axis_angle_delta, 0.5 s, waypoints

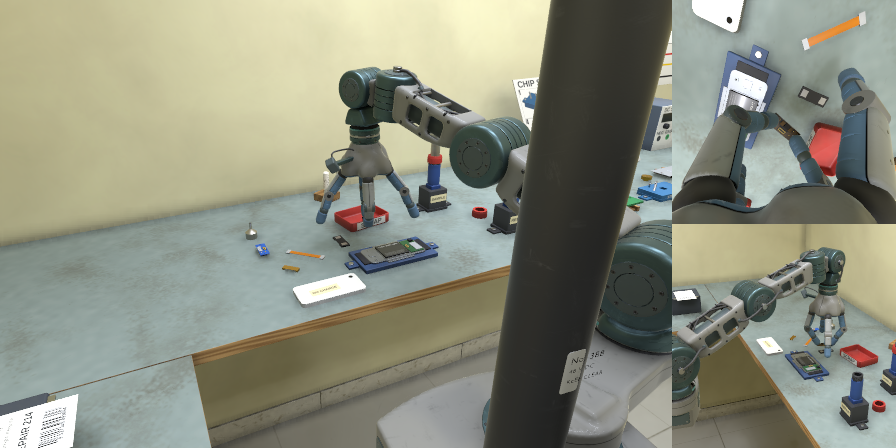R 586 33 68, -2 -2 -100, 96 -28 -1, 28, tips 0 -23 157, 98 0 155, 0 24 157, -99 0 155. Base. Camera -247 356 465, 87 -26 -42, -30 -95 -3

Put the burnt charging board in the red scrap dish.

position: 6.7 -1.7 -0.1; rotation: 0.03 -0.05 -1.00 20.8; gripper: 1.3; thumb: 0.0 1.1 -0.5; index: -0.1 0.0 0.0; middle: 0.0 -1.7 -0.8; ring: 0.2 0.0 0.1
base: 0.0 0.0 0.0
